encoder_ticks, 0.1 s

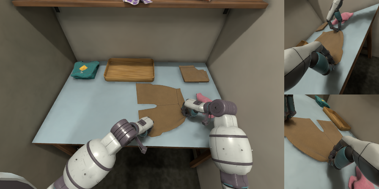R joints 9 15 4 112 39 -78 -34, 556 -243 820, 5 2 -100, 79 61 5, 0, tips 22 52 151, 30 67 153, 6 68 153. L joints 7 25 -37 129 9 -70 14, 416 8 821, 4 -3 -100, -84 53 -5, 0, tips 23 -52 151, 30 -71 154, 6 -68 153. Torso joints 554. Base. Camera 123 6 1529, 63 5 -78, 8 -100 0
2153,2224,2096,3325,2491,1161,1660,0,22,52,151,30,67,153,6,68,153,2125,2336,1632,3512,2152,1247,2212,0,23,-52,151,30,-71,154,6,-68,153,554,0,0,2048

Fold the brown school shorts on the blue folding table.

2152,2226,2098,3333,2492,1156,1665,0,23,65,146,29,58,149,6,65,152,2125,2335,1632,3521,2150,1238,2213,0,24,-64,146,29,-59,150,6,-65,152,554,0,0,2048
